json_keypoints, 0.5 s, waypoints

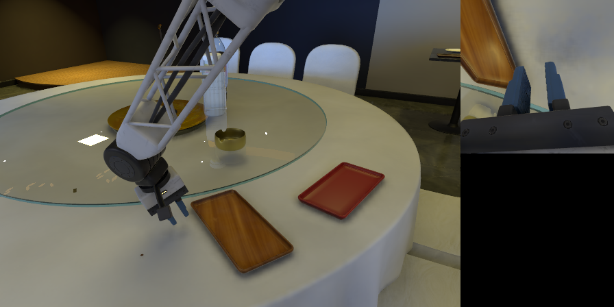R 755 475 50, 10 -34 -93, -26 90 -36, 22. Camera 143 469 490, 88 -18 -44, -21 -98 -3
{"arm": {"points": [743.3, 516.2, 162.2, 760.6, 456.2, 57.6, 749.6, 493.9, 42.6]}}

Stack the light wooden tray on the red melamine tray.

{"arm": {"points": [695.4, 460.7, 157.1, 712.4, 400.4, 52.6, 701.5, 438.1, 37.6]}}
